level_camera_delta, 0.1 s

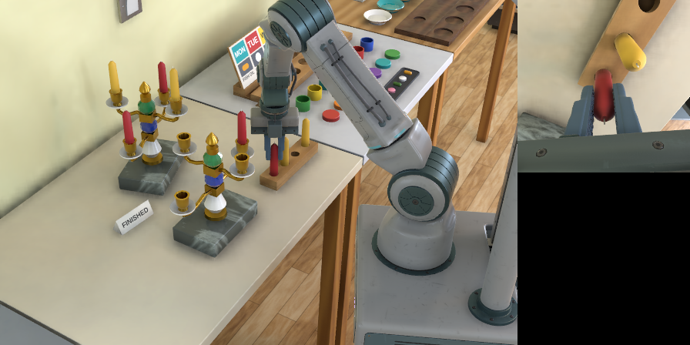R 32 1068 1495, 0 100 0, 100 0 1, 18. Base. Camera 1153, 0 60 80, 100 1 0

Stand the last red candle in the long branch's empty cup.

R495465499500499500495
